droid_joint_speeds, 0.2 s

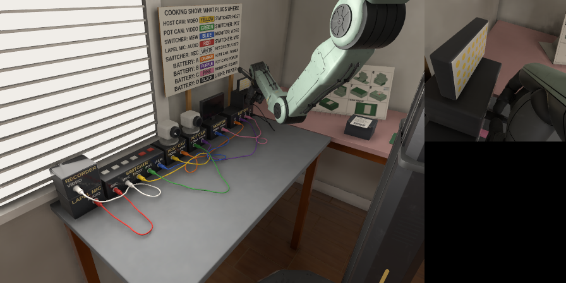R joints 46 34 71 -15 -72 63, 577 -552 104, 39 3 -92, -18 -98 -11, 1, tips 20 42 129, 24 70 132, 8 54 75, -14 52 67. Torso joints 665. Base. Camera 24 727 635, 46 -75 -48, -85 -53 1

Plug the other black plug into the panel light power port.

[0.00, -0.02, 0.06, 0.01, -0.04, -0.02, 0.97, -0.001, -0.012, 0.002, -0.001, 0.006, 0.002, 0.000, 0.000, 0.000, 0.000, 0.000, 0.000, 0.000, 0.000, 0.000, 0.00]
